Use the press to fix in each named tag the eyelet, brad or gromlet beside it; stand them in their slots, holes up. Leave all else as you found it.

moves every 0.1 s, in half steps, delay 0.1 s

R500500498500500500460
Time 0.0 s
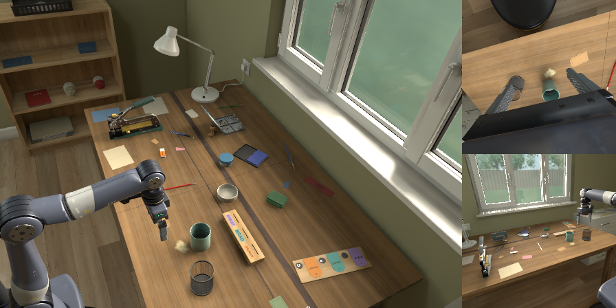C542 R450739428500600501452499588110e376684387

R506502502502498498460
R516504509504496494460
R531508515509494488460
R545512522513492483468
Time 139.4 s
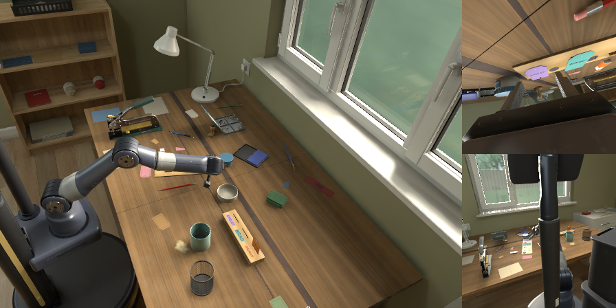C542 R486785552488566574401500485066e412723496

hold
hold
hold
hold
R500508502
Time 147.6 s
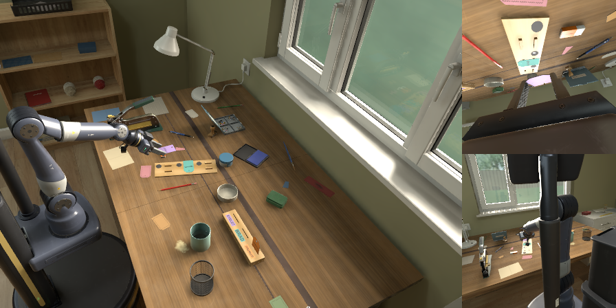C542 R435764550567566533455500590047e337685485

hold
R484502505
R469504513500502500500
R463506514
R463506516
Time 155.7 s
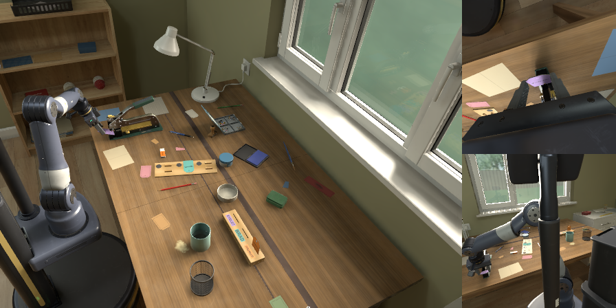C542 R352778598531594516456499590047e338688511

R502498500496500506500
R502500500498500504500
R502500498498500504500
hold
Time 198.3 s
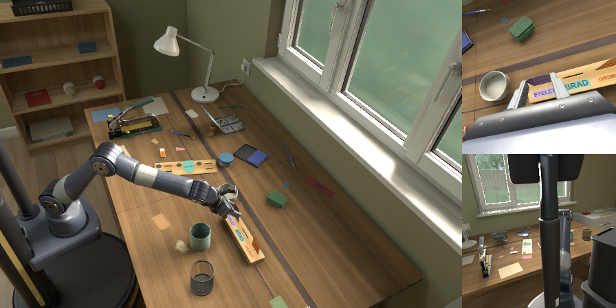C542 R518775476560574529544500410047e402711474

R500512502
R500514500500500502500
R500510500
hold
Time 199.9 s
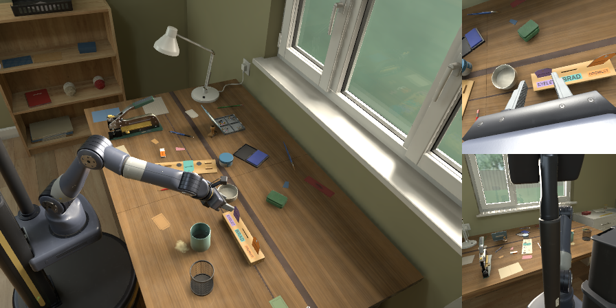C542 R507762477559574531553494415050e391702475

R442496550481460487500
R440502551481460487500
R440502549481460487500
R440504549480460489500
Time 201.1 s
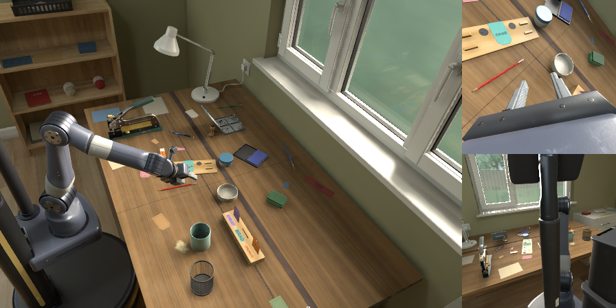C542 R467765508547576546586449497050e361688485

R438506547483460485500
R440504547485460485500
R442504548485460483500
R440504547487460483500
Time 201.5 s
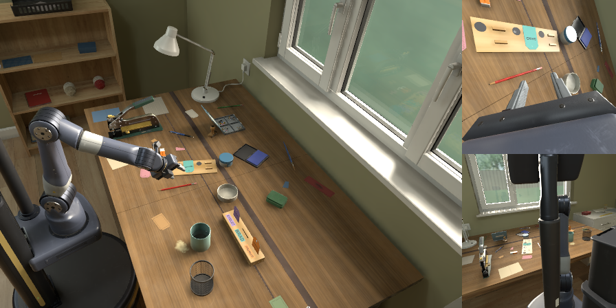C542 R454766519542576549575440529050e352686487

R440502547487460483500
R442502550487460481500
R446504546489462484500
R467502527494478490500
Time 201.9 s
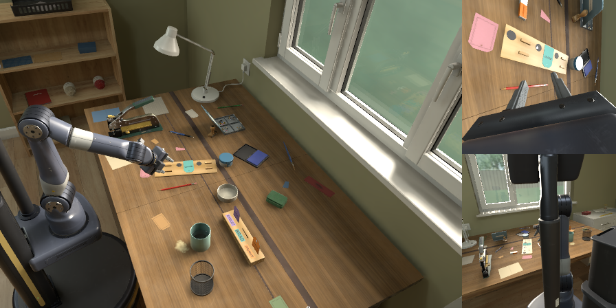C542 R440767530537576554552435556050e344685487

hold
hold
R500500498500500502500
hold
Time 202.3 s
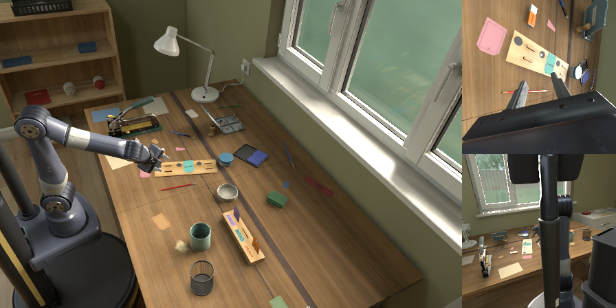C542 R439767530536576554551435557050e343685487

hold
hold
hold
R502500500
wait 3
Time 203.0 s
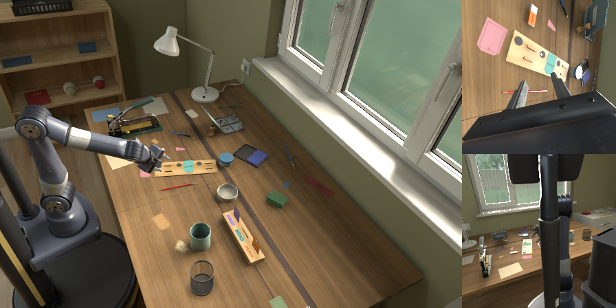C542 R440767530536576554551435557050e343685487

R475502519494482492500
R450504538489466484500
R438504547487460481500
R440506545487460481500
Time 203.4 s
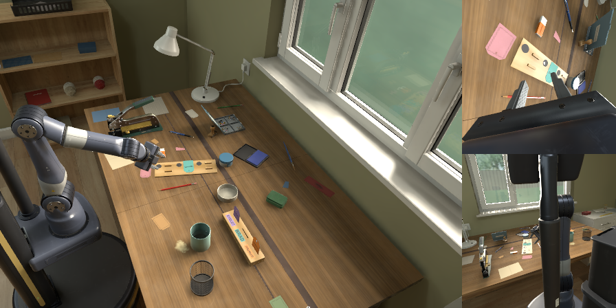C542 R431768537533576555533436569050e338685486

R438506545489460482500
R438506543489460482500
R440506543489460482500
R440506543489460482500
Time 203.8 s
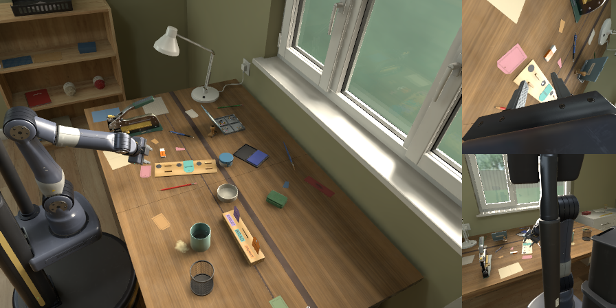C542 R416769548527577557497441581050e332685484

R442504544489460482500
R440504545491458480500
R442504546493460480500
R442504546493460480500
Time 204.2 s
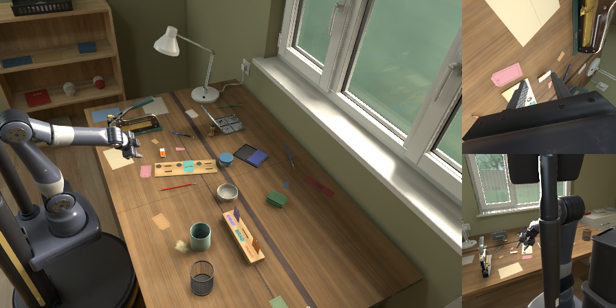C542 R403770558521578559463450579050e329686480

R442504548495460480500
R444504546495460480500
R442502546495460480500
R440502545497460480500
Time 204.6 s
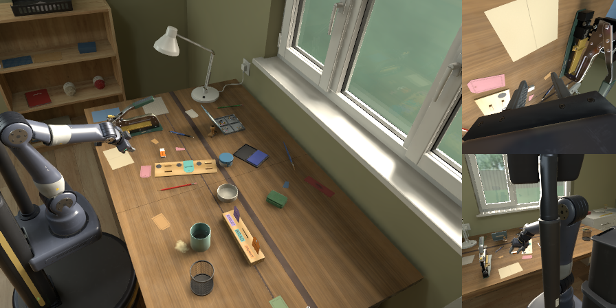C542 R390771568516578561434462565050e330686477

R442502546497460480500
R442504546497458480500
R444504544497460480500
R442504544495460480500
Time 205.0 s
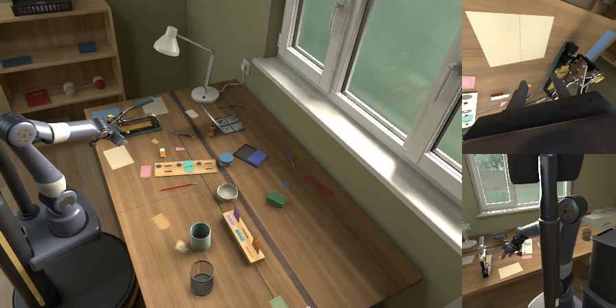C542 R379772577510577563415474546050e333686477

R442504542495460480500
R442506542495460480500
R442506542497460480500
R446508540497462480500
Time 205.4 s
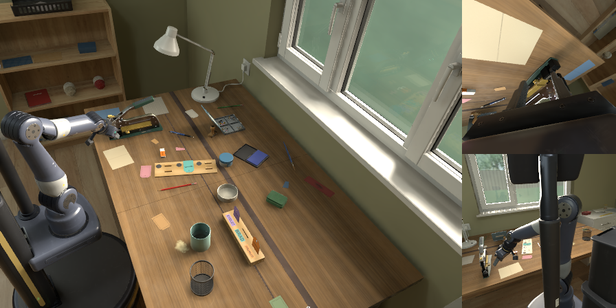C542 R366773586504579562402490518050e337685481

R458520542497468484500
R472530545498478490500
R487528533
R497520520500496498500
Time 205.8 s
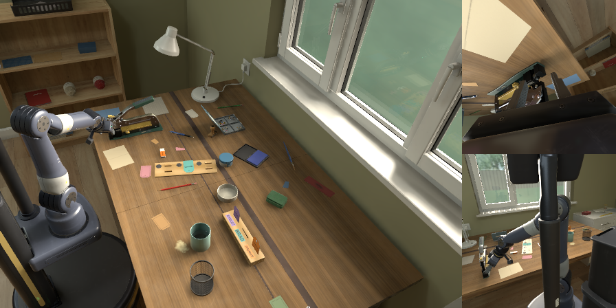C542 R359779595501580560400500501050e340685491

R504510508
R502506504
hold
hold
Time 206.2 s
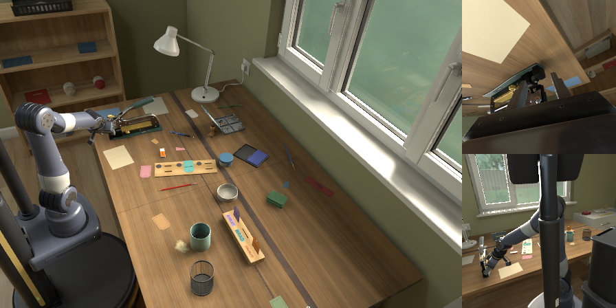C542 R359781597501580561400500501050e341685494

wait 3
R500490506
R497484512500502502500
R495484514
R495488512500502500500
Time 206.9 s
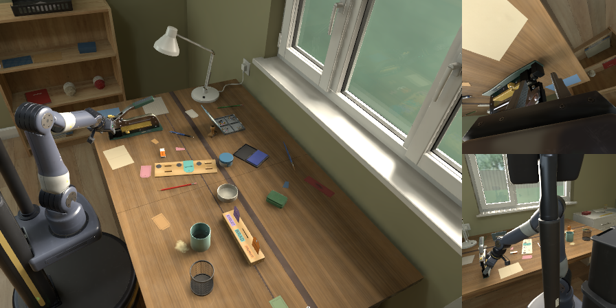C542 R359779598501580560400499502050e341685494

R496494510
R496500508
R498502508
R498502508
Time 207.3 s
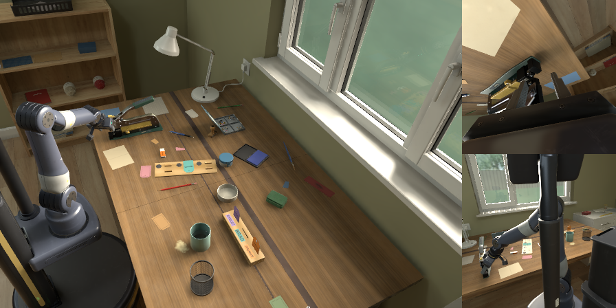C542 R357778601501580560400500502050e341686496

R498502504
R498504504
R498508502
R498510502
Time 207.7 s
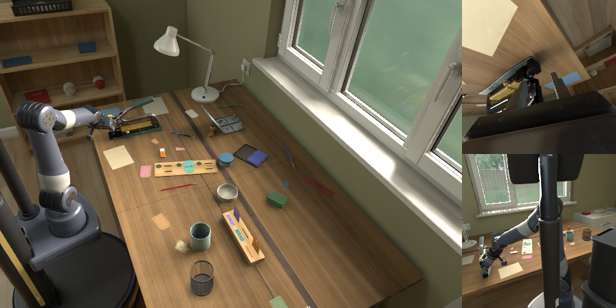C542 R357779602501580560400500503050e341686497

R500512500
R500512500
R500512500
R500512500
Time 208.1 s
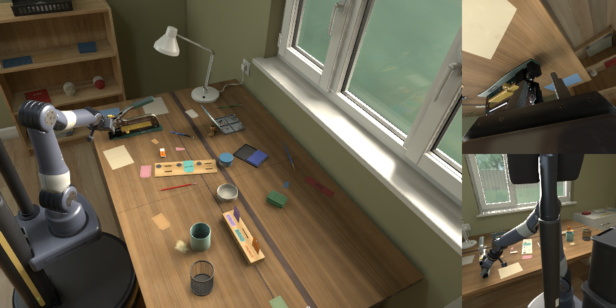C542 R357781602501580560400500503050e342686498

R500510500
R500510500
R498510502
R498508502
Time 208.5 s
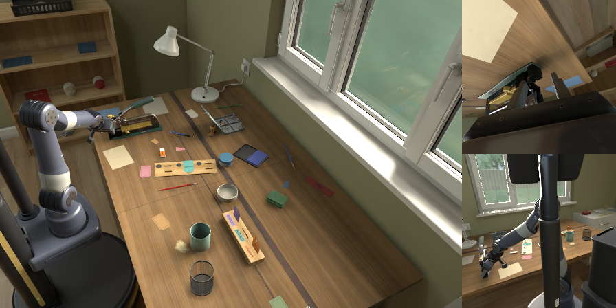C542 R357783602502580561400500503050e342686500

R498506500
R502504498
R504500494
R504494490
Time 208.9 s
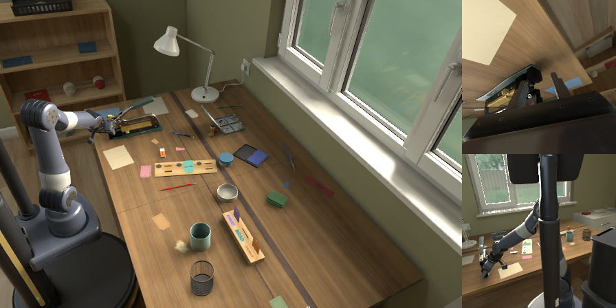C542 R357785601501580560400500502050e342686500

R504484490
R502476494
R502476498
R500480500
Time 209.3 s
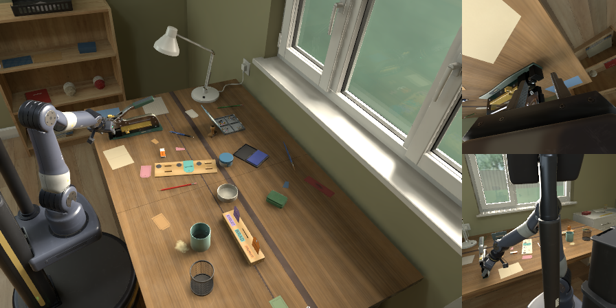C542 R358780600501580561400500502050e341686497

R498488502
R498496506
R500504504
R500508502
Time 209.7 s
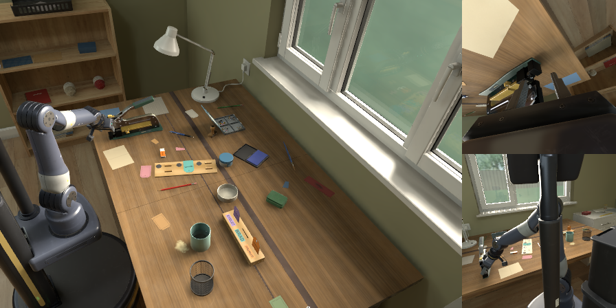C542 R357780601501580560400500502050e341686497

R500510500
R498512500
R498510502
R498508502
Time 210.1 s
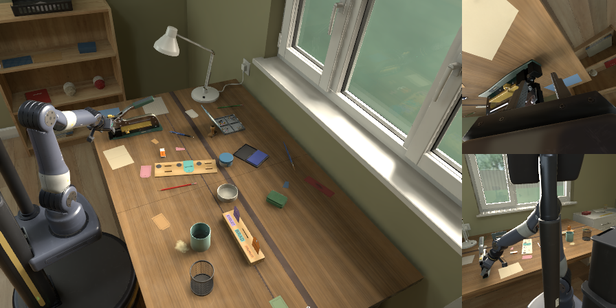C542 R357782601501580560400500503050e342686498

R498508504
R498508506
R498506504
R498504500
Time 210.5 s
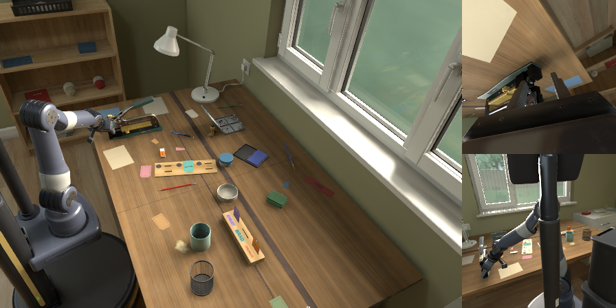C542 R357783602501580560400500503050e342686500

R500504496
R502502494
R504500490
R507496486
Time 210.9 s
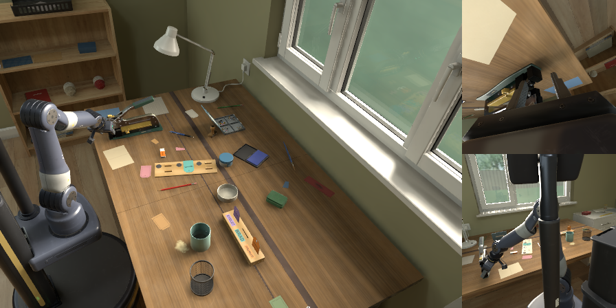C542 R357784601501580560400500502050e342686500

R509488482
R511484480
R509486484
R507490488
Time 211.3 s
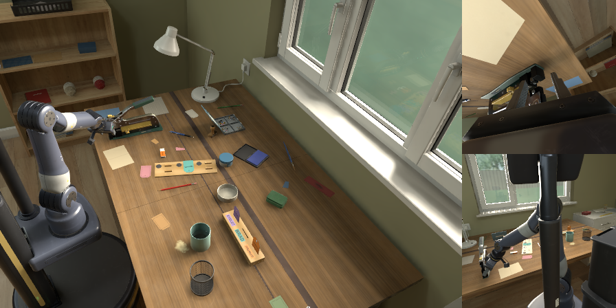C542 R359782598501580560400500502050e341686495

R504494492
R502496494
hold
hold
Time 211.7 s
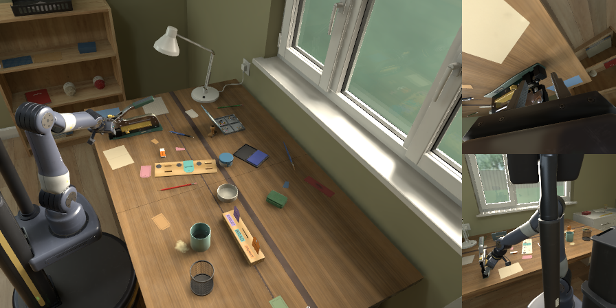C542 R360781597501580560400500502050e341685494

hold
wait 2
R488498489500502500500
R475498481500504500500
R477498483500508500500
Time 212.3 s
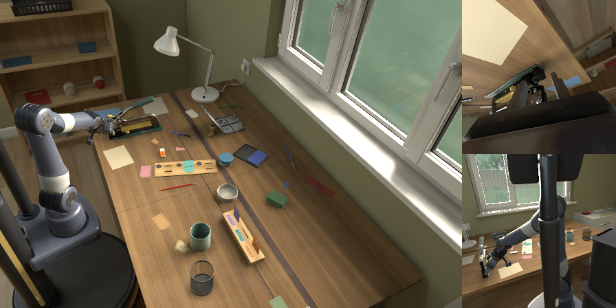C542 R357780595502580560400500504050e340685491

R484498493500514500500
R494496504500520500500
R500498510500522500500
R502498510500524500500
